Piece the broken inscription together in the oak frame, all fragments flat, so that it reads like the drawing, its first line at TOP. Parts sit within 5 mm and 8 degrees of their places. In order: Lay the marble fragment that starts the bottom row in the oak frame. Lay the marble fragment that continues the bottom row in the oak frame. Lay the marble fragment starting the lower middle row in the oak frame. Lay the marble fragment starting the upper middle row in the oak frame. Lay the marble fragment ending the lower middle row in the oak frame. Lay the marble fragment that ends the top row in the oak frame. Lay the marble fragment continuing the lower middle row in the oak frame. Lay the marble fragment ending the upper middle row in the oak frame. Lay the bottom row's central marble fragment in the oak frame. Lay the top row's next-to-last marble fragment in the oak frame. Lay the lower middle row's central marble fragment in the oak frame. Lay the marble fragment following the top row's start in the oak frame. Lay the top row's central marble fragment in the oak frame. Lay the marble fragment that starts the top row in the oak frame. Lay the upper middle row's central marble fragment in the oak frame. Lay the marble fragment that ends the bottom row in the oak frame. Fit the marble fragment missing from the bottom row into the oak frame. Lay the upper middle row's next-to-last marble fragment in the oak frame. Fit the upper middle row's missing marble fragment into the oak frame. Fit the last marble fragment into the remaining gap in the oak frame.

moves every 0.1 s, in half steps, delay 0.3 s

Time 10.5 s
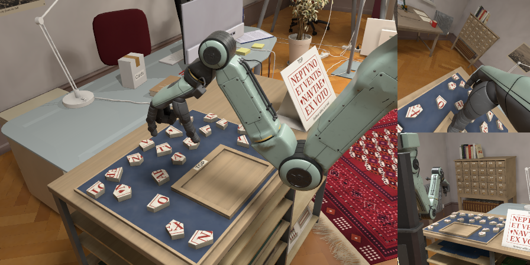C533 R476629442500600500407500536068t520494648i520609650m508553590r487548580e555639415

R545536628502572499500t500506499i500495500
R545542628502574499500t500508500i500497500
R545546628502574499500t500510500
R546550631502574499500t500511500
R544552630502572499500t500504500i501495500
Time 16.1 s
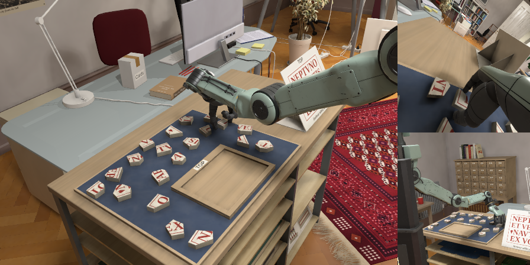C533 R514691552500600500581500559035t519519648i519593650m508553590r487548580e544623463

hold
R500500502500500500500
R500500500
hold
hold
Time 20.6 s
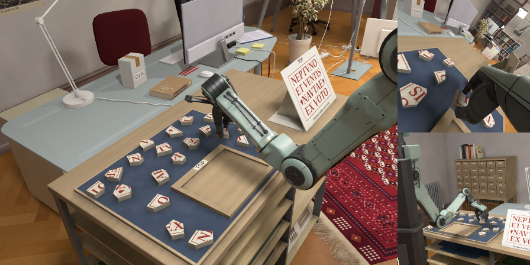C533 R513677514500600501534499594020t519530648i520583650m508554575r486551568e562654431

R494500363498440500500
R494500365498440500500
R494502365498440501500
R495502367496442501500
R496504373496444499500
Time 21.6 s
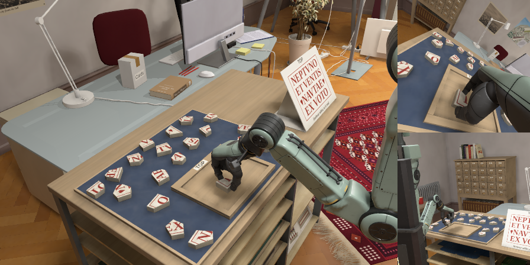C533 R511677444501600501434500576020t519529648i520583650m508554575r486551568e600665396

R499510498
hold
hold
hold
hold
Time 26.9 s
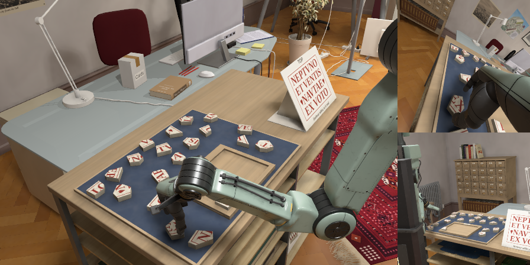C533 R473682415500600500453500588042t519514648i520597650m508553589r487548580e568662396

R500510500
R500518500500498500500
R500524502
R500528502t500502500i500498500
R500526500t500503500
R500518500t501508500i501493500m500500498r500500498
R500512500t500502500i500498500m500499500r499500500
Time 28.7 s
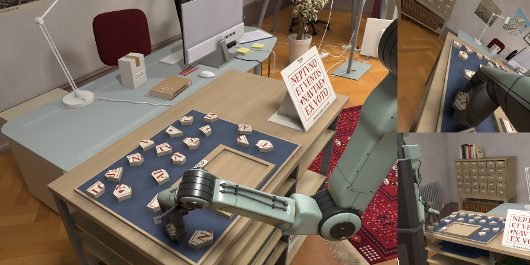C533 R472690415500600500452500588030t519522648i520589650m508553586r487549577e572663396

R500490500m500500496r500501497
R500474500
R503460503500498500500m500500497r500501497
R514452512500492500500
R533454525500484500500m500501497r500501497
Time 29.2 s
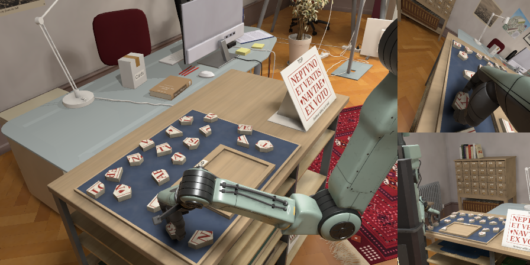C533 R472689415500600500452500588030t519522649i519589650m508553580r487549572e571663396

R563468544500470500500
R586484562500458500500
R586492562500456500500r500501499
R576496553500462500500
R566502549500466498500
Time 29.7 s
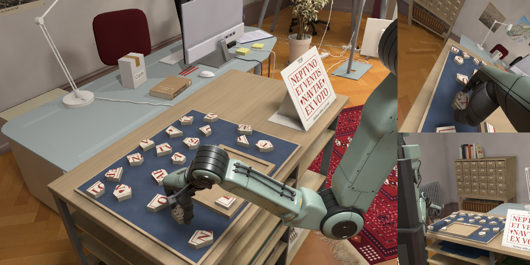C533 R480678421499600500440500580030t519522649i519589650m508554576r487550568e577664398

R561506546500468498500
R559506543500470500500
R559506543500470500500
R556510540502474499500
R547516536502476499500
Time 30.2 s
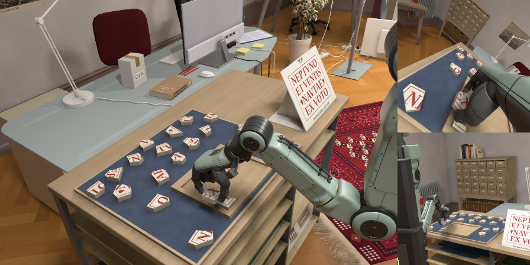C533 R500678436500600499415500553030t519522649i519589650m508554576r487551567e597666398

R531516524500484498500
R512510509
R502504500
hold
R500500500500500500500
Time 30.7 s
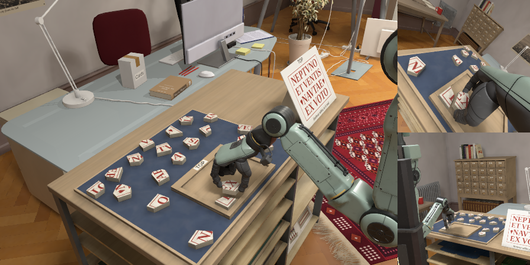C533 R514681446500600499405500532030t519522649i519589650m508554576r487551567e602665393

hold
hold
R498502500
R498504500500498502500
R498506500
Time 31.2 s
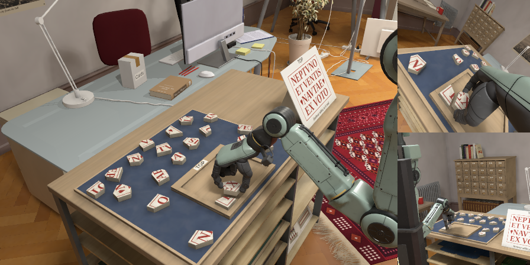C533 R514682446500600499405500532030t519522649i519589650m508554576r487551567e602665393

R500508500
R502510499
R502512499
R502512499
R503510497
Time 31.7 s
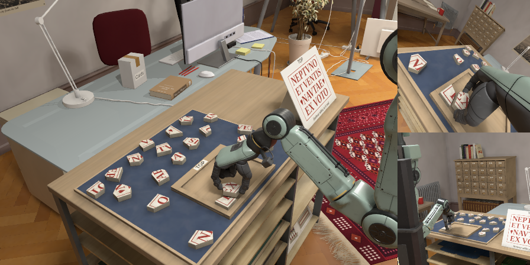C533 R514684446499600499405499531030t519522649i519589650m508554576r487551567e603665392

R500508498
R500504500
R500502500
hold
Rt500518497
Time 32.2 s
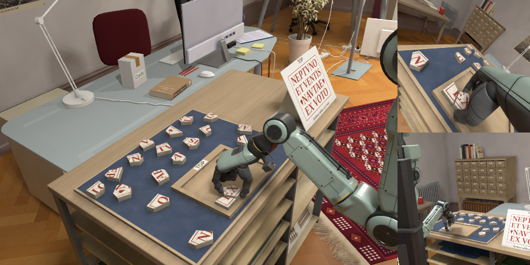C533 R514687446499600499405499531030t519522649i519589650m508554576r487551567e604665391

hold
hold
R500500500t500509499i501491499
R500502500t501500500i500499500
Rt501499500i500501500
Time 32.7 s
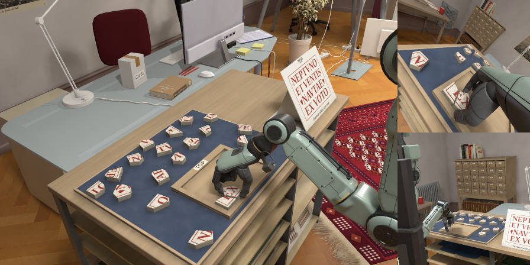C533 R514687446499600499405499531030t519522649i519589650m508554576r487551567e604665390

hold
Rt500499500i500501500
R500498500i500501500
R500494500t500496500i500503500
R500488500t500499500i500502500m500500501r500500501
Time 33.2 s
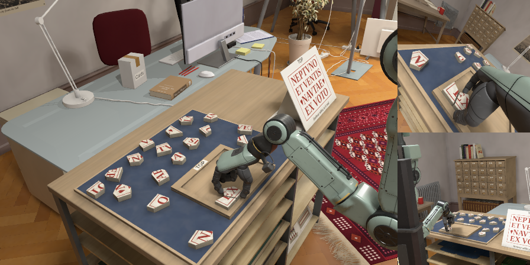C533 R514687446499600499405499531032t519520649i519590650m508554576r487551567e605665390

R494476501500502500500t500496500i500504500m500499506r500498506
R481466504500506500500t500494500i500507500m500498509r500497508
R453470507500512500500t500493500i500507500m500498509r500497508
R421478510500520500500m500500507r500499507
R394490513500530498500m500501505
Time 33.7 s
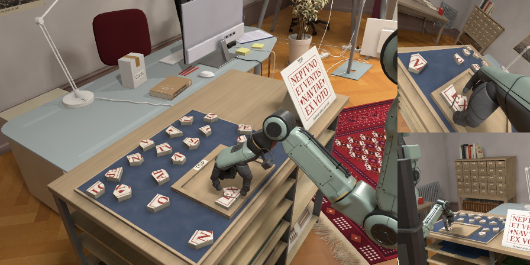C533 R513683446499600499405499532037t519517649i519594650m508553579r487550570e603665392

R375496515500534498500
R369498515500536500500r500500501
R369500515501536502500m500500501r500500501
R371500516501536502500
R373498514501534502500t500501500
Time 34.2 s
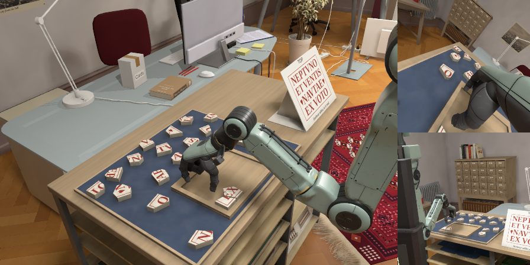C533 R487679449501600499416501555046t519511649i519600650m508553589r487548579e585665404

R383498515502532500500
R394500513502530500500
R400502513501528502500
R408502513501524502500
R417502513501522502500
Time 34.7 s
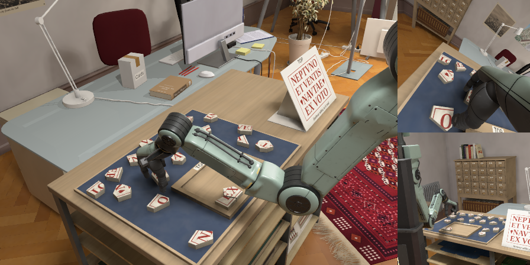C533 R453679453501600499439501579046t519511649i519600650m508552589r487548580e554656410

R434506509501518502500
R455514508500514500500
R478514505
R493510502
R501506502501500502500
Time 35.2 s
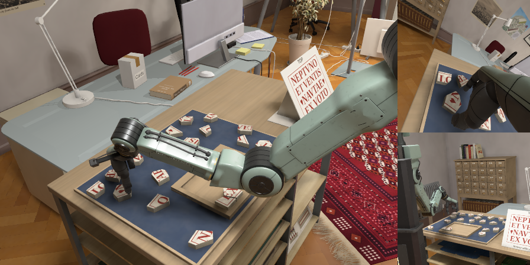C533 R430680455501600500456500590046t519512649i519600650m508552589r487548580e531641412

hold
hold
R500500500
hold
hold
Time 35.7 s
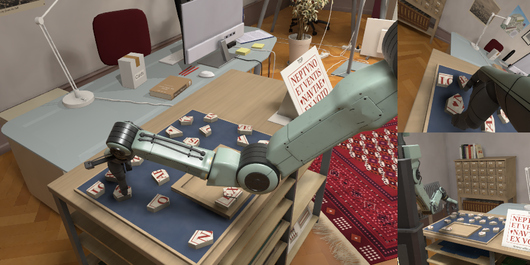C533 R428682456500600500458500591046t519512649i519600650m508552589r487548580e528639412

R500508500
R500518500
R500524500500502500500
R500526500t500502500i500499500
R500524500
R500518500t501507500i501493500m500500498r500500498
R500512500t500503500i500498500m499500500r500501500
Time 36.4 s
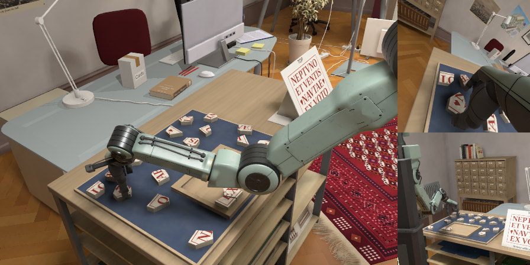C533 R428685456500600500459500591046t519512649i519600650m508552589r487548580e528639412

Rt500505500i500496500m500500501r500500501
R502502500t500506500i500495500r500500501
Rt500504500i500495500
Rt500499500i500499500
Rt501506499i501493499m500500498r500500499
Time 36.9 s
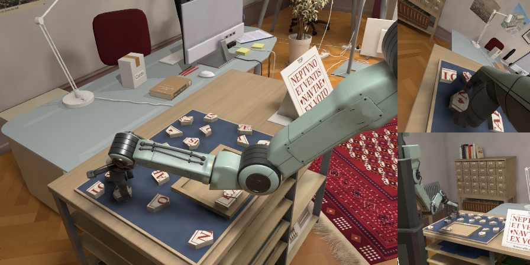C533 R428690456500600500459500591038t519517649i519596650m508552589r487549579e529639412

Rt501513498i502487498m500499496r500500496
Rt501519497i502482497
Rm500500496r500500496
Rt501519497i502482497m500500496r500500497
Rm500500496r500500497
R500492500m500500496r500500497e500492502
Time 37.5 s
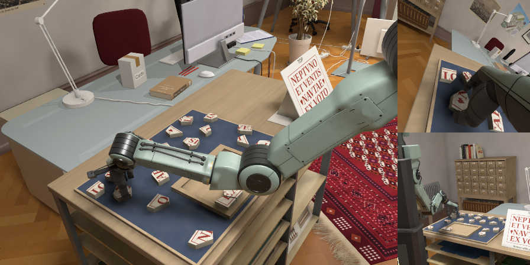C533 R429690456500600500459500591033t520520648i520592650m508552587r487549577e529639412

R500480500m500500496r500501497e500480502
R498466500e500466502
R500456500m500500496r500501497e500460502
R500446500e500458502
R500448500e500458502
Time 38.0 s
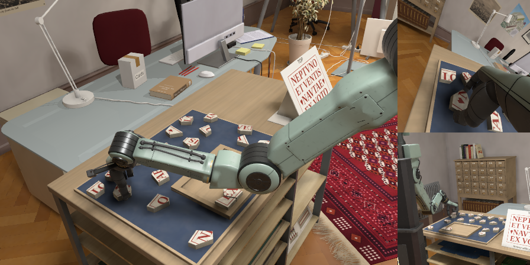C533 R429688456500600500459500591033t519520648i520592650m508552580r487549572e529637412

R500456500m500502499r500501498e500458502
R500460500e500458500
R500460500e500458500
R500456500e500458500
R500456500e500458500
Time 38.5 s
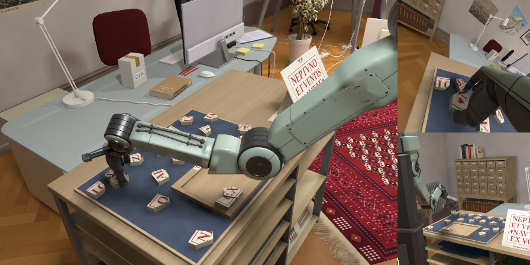C533 R428675456500600500459500591033t519520648i520592650m508552576r487550569e529626412

R500458500e500460500
R500460500e500460500
R500460500e500460500
R500458500e500460500
R502460500e500460500
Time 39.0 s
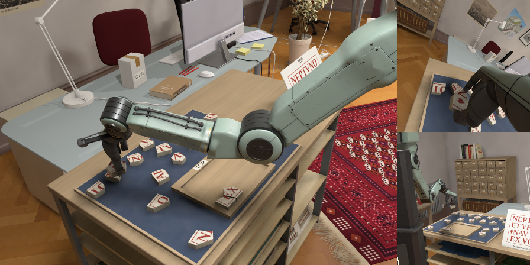C533 R428663456500600500459500591034t519520648i520592650m508554576r487551568e529615412

R500468500e502460500
R500480500e502468500
hold
hold
hold
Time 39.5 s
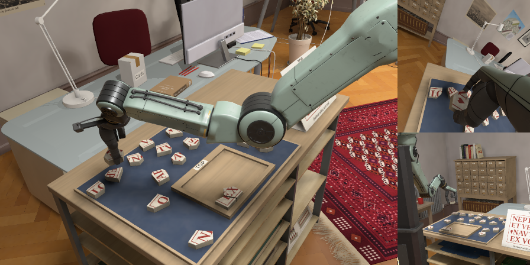C533 R428653456500600500459500591034t519520648i520592650m508554576r487551568e529603412

hold
R511500498500504500500
R526504496500510500500
R560512492500524500500
R591520489500538500500
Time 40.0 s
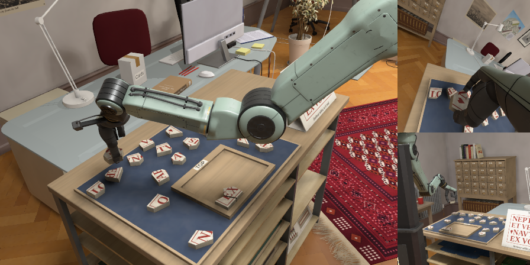C533 R428652456500600500459500591034t519520648i520592650m508554576r487551568e529602412

R614534487500548498500
R623544485500554498500
R627554484499556498500
R629558486499554498500
R629558486501554496500
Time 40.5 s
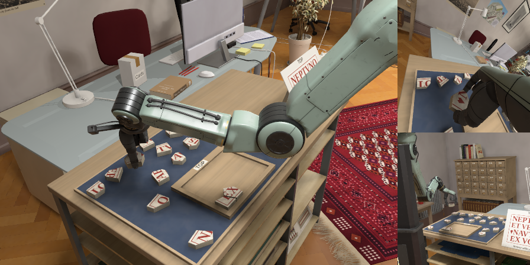C533 R447657454500600500485500599034t519520648i520592650m508554576r487551568e540611408

R627554486501554496500
R623546485499554498500t503518497r500501500
R612540486499548498500
R582536491499536498500
R548530495499522498500
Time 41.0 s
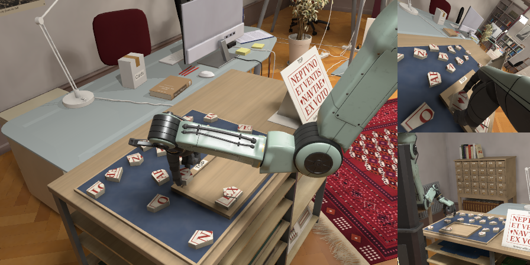C533 R482672450500600501536499593034t519520648i520592650m508554576r487551568e560621404

R521518497
R506510499
R500504500500502498500
hold
hold
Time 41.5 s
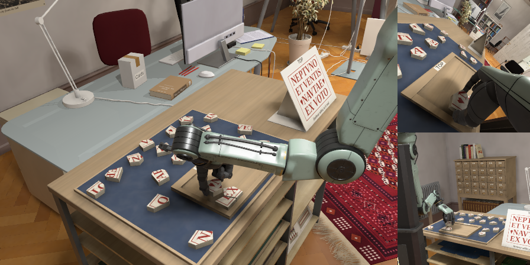C533 R502681448500600500561500579034t521520648i520592650m508554576r487552568e570625403

hold
hold
R502500499500498500500t500518497
R503504497500496500500
R500510498
R500516498
